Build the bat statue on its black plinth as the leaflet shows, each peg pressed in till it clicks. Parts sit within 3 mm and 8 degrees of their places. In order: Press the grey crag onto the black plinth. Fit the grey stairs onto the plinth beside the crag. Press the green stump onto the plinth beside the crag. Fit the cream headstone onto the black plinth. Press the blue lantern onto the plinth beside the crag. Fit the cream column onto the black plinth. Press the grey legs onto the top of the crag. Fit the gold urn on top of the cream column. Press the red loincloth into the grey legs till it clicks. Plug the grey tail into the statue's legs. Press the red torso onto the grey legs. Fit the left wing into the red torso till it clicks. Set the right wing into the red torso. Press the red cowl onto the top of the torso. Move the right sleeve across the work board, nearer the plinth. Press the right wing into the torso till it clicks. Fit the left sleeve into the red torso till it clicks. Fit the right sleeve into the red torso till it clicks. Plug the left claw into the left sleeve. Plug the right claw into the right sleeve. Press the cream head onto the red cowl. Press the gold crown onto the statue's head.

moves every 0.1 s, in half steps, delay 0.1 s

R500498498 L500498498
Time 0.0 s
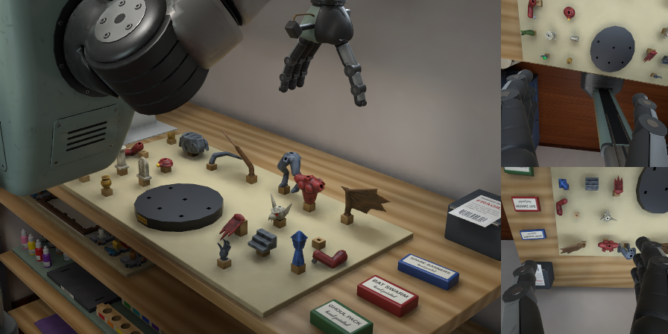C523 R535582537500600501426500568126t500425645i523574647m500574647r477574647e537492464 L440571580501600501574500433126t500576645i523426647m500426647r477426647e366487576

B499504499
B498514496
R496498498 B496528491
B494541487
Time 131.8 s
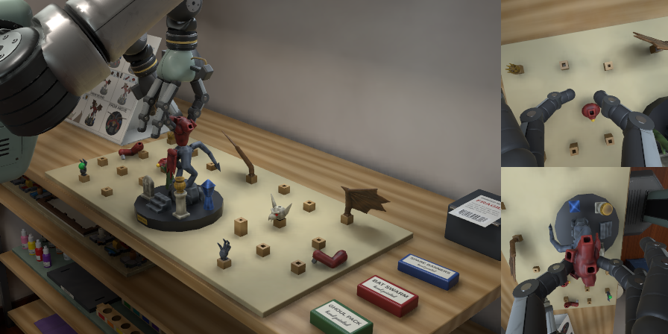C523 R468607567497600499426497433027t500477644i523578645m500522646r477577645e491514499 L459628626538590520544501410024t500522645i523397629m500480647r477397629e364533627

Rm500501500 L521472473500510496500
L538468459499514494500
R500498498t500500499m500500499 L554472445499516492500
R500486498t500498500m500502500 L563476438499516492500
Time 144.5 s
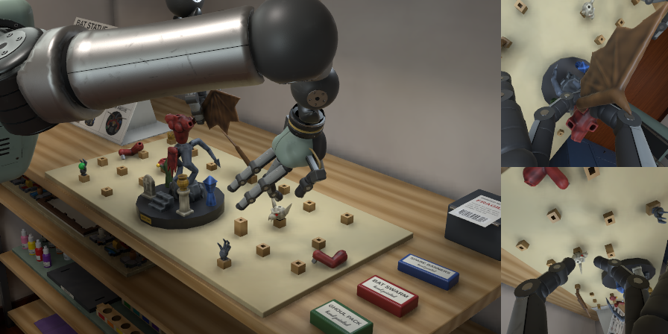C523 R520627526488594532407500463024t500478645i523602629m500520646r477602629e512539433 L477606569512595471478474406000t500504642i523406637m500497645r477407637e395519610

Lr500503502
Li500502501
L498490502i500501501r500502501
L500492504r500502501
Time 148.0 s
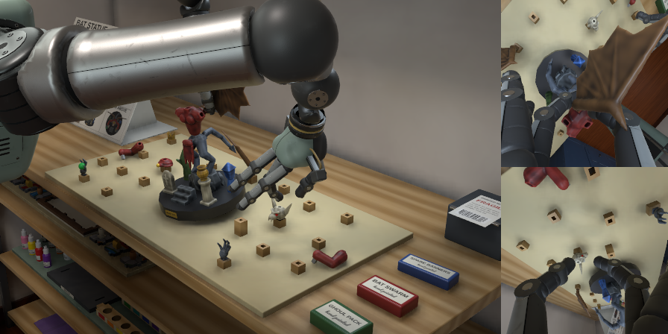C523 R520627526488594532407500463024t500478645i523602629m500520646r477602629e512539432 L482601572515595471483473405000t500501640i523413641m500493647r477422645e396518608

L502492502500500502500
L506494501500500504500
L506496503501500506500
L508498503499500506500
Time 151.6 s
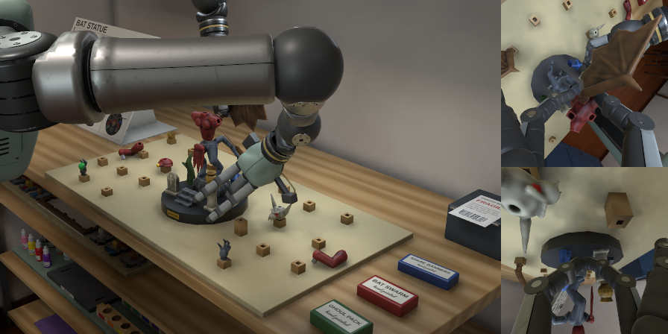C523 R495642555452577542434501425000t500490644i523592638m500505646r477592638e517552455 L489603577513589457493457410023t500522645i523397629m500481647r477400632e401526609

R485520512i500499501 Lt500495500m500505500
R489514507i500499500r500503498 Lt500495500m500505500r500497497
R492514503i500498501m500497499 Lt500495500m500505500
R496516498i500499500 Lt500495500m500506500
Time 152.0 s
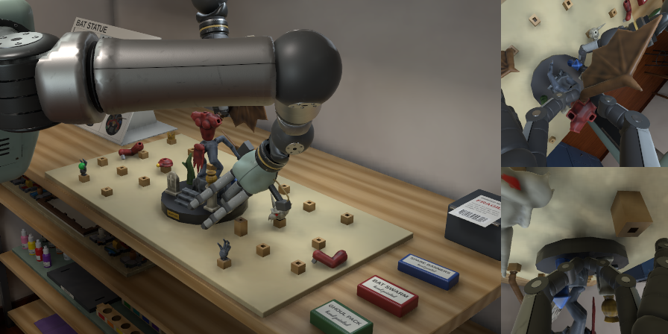C523 R493646557452577542434501425000t500491643i523592638m500505646r477594637e517554459 L489603577513589457493457410012t500516645i523397629m500486647r477401632e401526609

R497522494t500510496m500484492 Lt500495500m500501499
R497528492t500518491i500498501m500472482r500500499 Lt500496498m500509496
Rt500522488i500494504m500467477r500498502 Lt500488494i500505504m500523489r500499499
R495528491t500521489i500494504r500496502 Lt500480489i500506505m500535480r500502502
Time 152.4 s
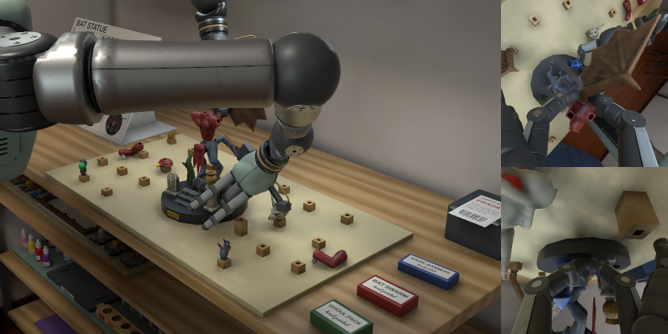C523 R493647558452576544434503425000t500493642i523590638m500504645r477594637e517555458 L488603577514589457493457410008t500513645i523397629m500487647r477401633e401526609

Ri500493504r500497502 Lt500477487i500506505m500537477r500505504
R495528489i500494503r500497502 Li500506505r500506504
Rt500521489i500495503m500467478r500494504 Li500506505r500506504
Ri500495502r500495503 Li500507505r500506504
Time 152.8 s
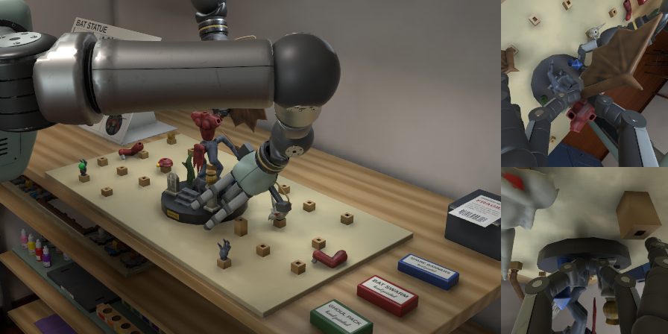C523 R493647558452576544434503425000t500493642i523582643m500504645r477590639e517555458 L488603577514589457493457410005t500512644i523405635m500489646r477407637e401526609

Rt500496503i500521486m500500502r500514489 L500498500i500507504r500507504
Rt500498503 Li500506504r500507504
Li500507504
Rt500500502 L502498500i500507504r500505503
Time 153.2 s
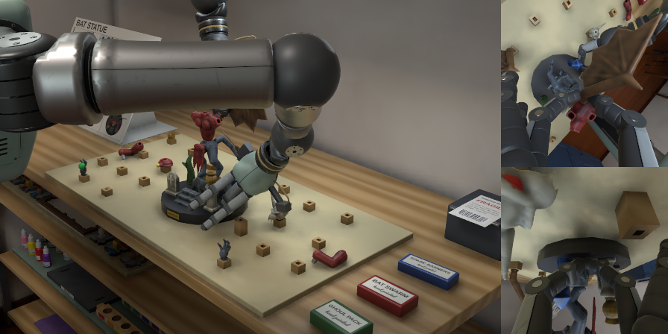C523 R493646558452576544434503425000t500493643i523599633m500505645r477599632e517555458 L488603577514589457493458410005t500512644i523412640m500489646r477415642e401526609

Li500504502r500505502
Rt500501502 Li500503501
L498500498500500500500i500503501
Rt500500501 L494504497i500503501r500502501
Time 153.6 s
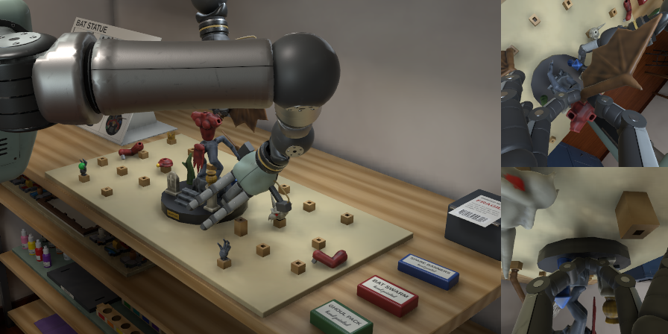C523 R493646558452576544434503425000t500493643i523602630m500505646r477602629e517555458 L489603577513589457493458410005t500512644i523419644m500489646r477420644e401526609

Rt500506497i500499501m500485493r500497502 L489508495i500503501
Rt500515492i500496504m500472484r500494505 L487512493
Rt500520488i500493506m500465476r500494505 L485516492
Ri500493506r500494505 L481520490
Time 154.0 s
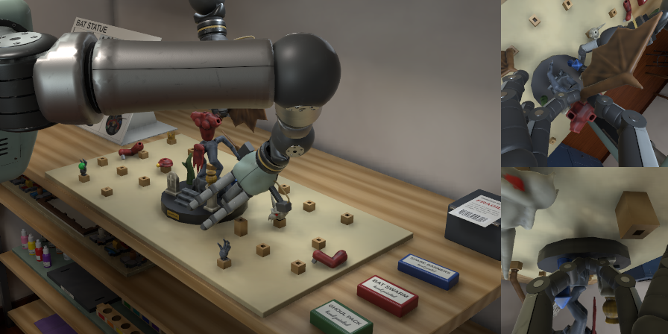C523 R493646558452576544434503424000t500493643i523600632m500505646r477599632e517555458 L488604577515589457493458410005t500512644i523422645m500489646r477422645e400526610

Ri500493505m500466477r500494505 L481520490
Ri500493505r500493505
Rr500493504
Ri500494504r500495503 L485518490
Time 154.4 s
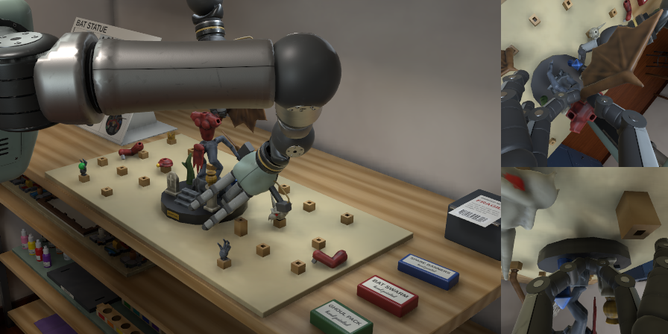C523 R493647558452576544435503424000t500494642i523591638m500505645r477591638e517555458 L488604577515589458493458409005t500511643i523422645m500489646r477422645e399526611

Rr500494504
Rr500493504 L483520490
Ri500498501r500495503 L481522488
Rr500498501 L479524488
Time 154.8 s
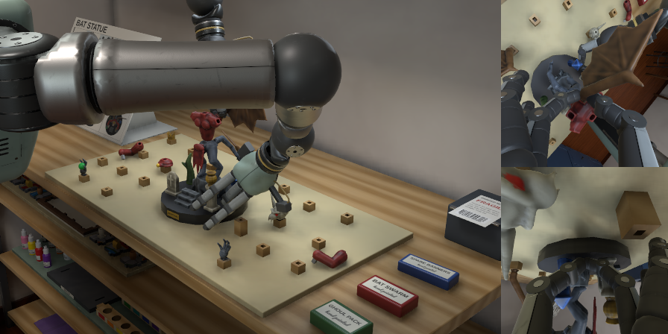C523 R493647558452576544435503424000t500494642i523587641m500505645r477584643e517555458 L487604577516589458493458409005t500511643i523422645m500489646r477422645e399526611

Ri500499501r500498501
Ri500498501
Ri500499501
Ri500501499
Ri500501499r500499500 L485518490
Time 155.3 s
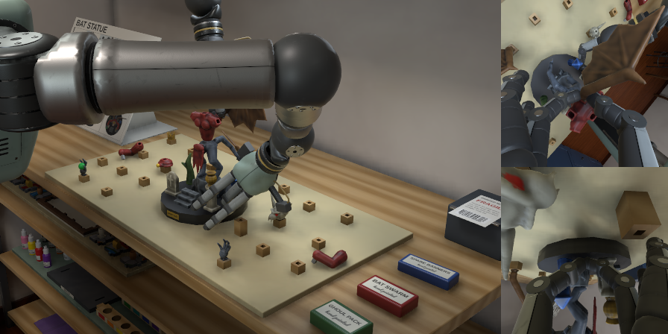C523 R493647558452576544435503424000t500494642i523584643m500505645r477581644e517555458 L487604577516589458493458409004t500511643i523422645m500489646r477422645e398526612

Ri500503498 L491510493
Rr500499500 L496504496
Rr500498501 L502496500
L504494502
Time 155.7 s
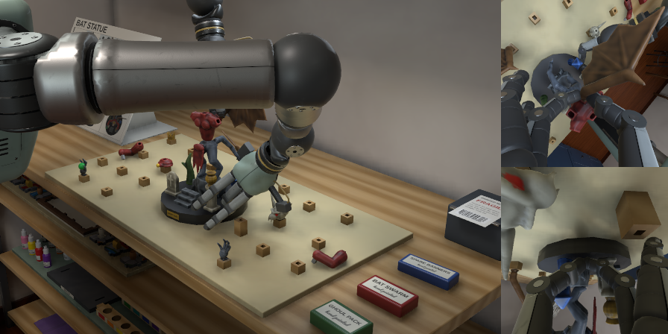C523 R493647558452576544435503424000t500494642i523585643m500504645r477580644e517555458 L487604577514589458493458409004t500511643i523422645m500489646r477422645e399526611

Rr500498501
hold
hold
L500498498t500489495m500519491
L498500498t500499500m500501500
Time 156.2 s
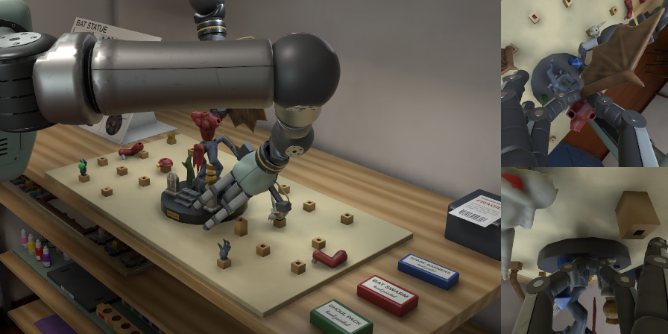C523 R493647558452576544434503425000t500494642i523587641m500504645r477578645e517555458 L488604577513589457493458410005t500511643i523422645m500489646r477422645e400526610

L496500498t500501500m500499500
hold
Lt500501499m500501499
L498500500t500502499m500501499
L497488506t500505500i500498499m500497499r500498499
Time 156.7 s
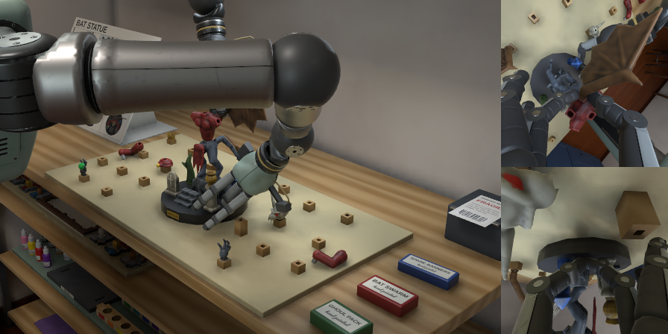C523 R493647558452576544434503425000t500494642i523587641m500504645r477578645e517555458 L487604577514589457493458410010t500513644i523422645m500486647r477422645e400526610

L496472515t500508501i500488494m500493499r500487493
L492460521498494502500i500483491m500493500r500486492
L489454523498488504500t500505501m500496500r500484490
L482462520497478508500t500503501i500488491m500499501r500487491
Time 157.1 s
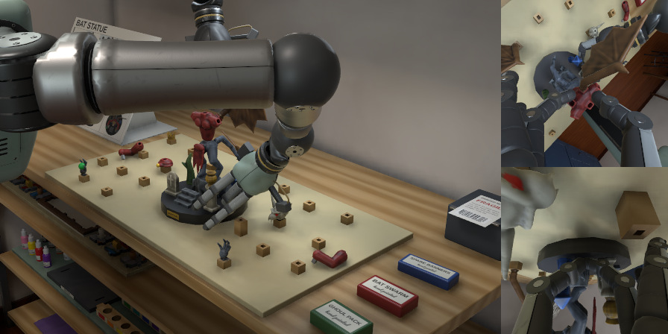C523 R493647558452576544434503425000t500494642i523587641m500504645r477578645e517555458 L486597580514589457497457410022t500519644i523409638m500480646r477411639e398523610

R495526491 L478476517495470511500i500493494r500490492
R495520493 L472492515493468511500i500493494r500494495
R495512494 L468502516493466511500t500501500r500496497
R495506494 L465508512491464511500
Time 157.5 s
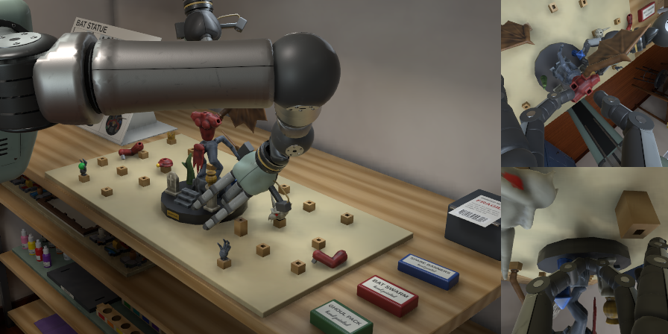C523 R493647558452576544434502425000t500494642i523587641m500504645r477578645e517555459 L481593584517589457520454413024t500521645i523399631m500479647r477399631e392522613

R498502496 L467510510491466511500
R508494499 L467512508491468511500i500499499
R522484501 L467514508491466511500t500499500m500502500
R541472503 L467518508491466511500t500495500m500506500
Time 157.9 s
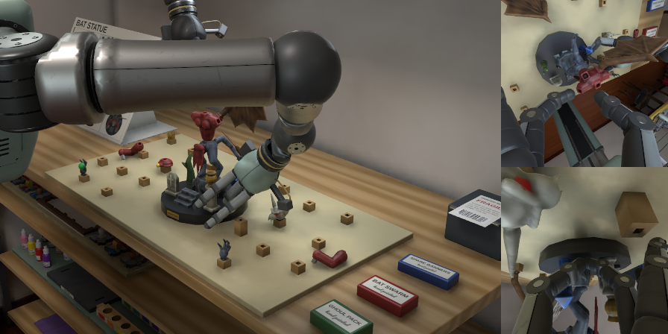C523 R495646558452577542434501425000t500494642i523587641m500505646r477578645e517554459 L474595586521587456545451425025t500522645i523398629m500480647r477397629e382527620

R557464506m500467477 L466520506491468511500
R573462506500496498500t500513494i500504497m500476485r500506497 L466520506491468511500m500506500
R583462507498492496500t500500499i500508494m500494496r500514492 L468520506491466511500t500495500m500506500
R588466510495486493500t500491502i500514489m500508500r500523485 L471520507489466511500m500506500
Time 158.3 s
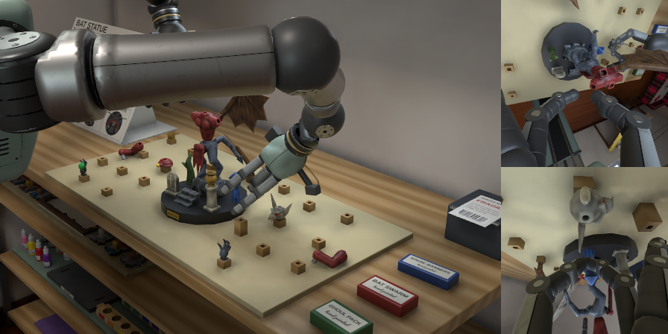C523 R509638559452577541436501423000t500493643i523587641m500505646r477581644e517550461 L467600588525586456567452443014t500517645i523397629m500486647r477397629e373533625

R578470515495480491500t500491502m500510501 L470522505489468511500t500496500m500506499
R526484535495474489500i500511491r500512491 L470524505489468511500t500495500m500506499
R472502552494472487500i500506495m500505501 L470524505489468511500m500506500
R438522555493474489500i500506495 L468522506489468511500t500495500e469518508
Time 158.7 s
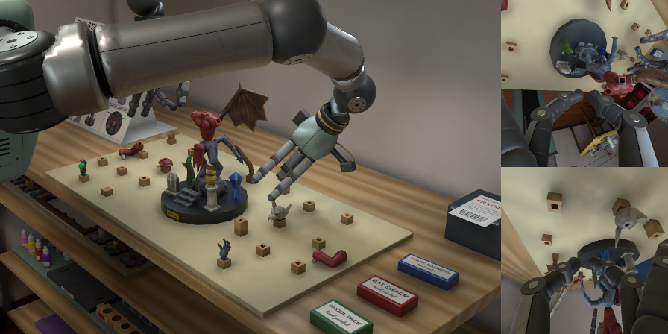C523 R520634565452582530449502414010t500486644i523597634m500513646r477602630e513544477 L462605590529585456582454466002t500513645i523397629m500493646r477397629e365539629

R430534554495476491500 L470524503487468512500t500495500
R445548545495480493500 L472524503487468510500t500495500
R466558534497486494500 L474526503487468512500t500498499m500505498
R486552522500490496500i500501499 L476526501487468512500t500496498i500506505m500508496r500504503
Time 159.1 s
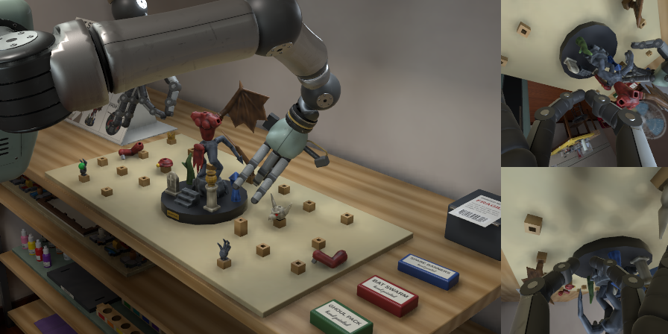C523 R508642576453586518465501406012t500484645i523602630m500514647r477603629e507546495 L456611591533583456591460492000t500509645i523397629m500494648r477397629e357544631

R499538508500494498500 L476526499487468512500t500497498m500507497r500505504
R490520499 L476526501487468512500i500506505r500506505
R477506495 L476528499487468512500i500506505r500506505
R473498493i500502498 L476528499485470510500i500506504r500506505
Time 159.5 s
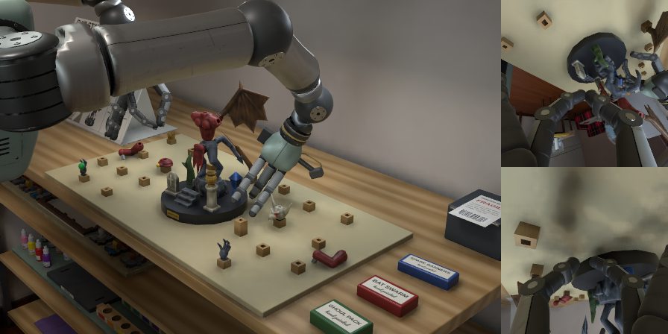C523 R505650578453587516468501405012t500484645i523601631m500514647r477603629e504551502 L451617592537582456593468519000t500509645i523403634m500495647r477403634e350549631

R469498492 L476530499485470510500i500504503r500504503
R459498495 L476532499485468512500t500497499m500505498r500501501
R453496495m500507503 L477534497485468512500i500501501r500499499
R449496496m500512505 L479534496485470510500r500499499
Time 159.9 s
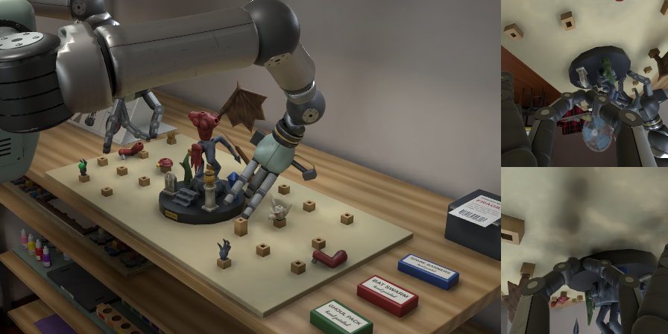C523 R502650576454587517468501405003t500484645i523601631m500505642r477603629e506550498 L447624592540580456588480544000t500509645i523408637m500495647r477406637e342555631

R455496495m500515506 L481534496485470510500r500498499
R463498492m500516506 L487536491483470510500t500498499
R469498494m500517505 L495536489485474510500e500514502
R477498495m500517505 L501528488489480507500
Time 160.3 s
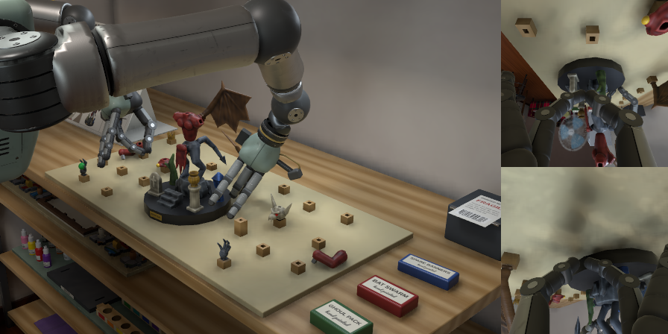C523 R495650576454587517468501405005t500484645i523601631m500507644r477603629e507549496 L444632591544578456576493564000t500509645i523409638m500495647r477406636e337560631

Rm500518505 L505518489493486505500i500500499r500501500
Rm500518505 L501510494496492502500m500504498r500502501
Rm500519505 Li500501500r500503502
Rm500520505 Lr500503502
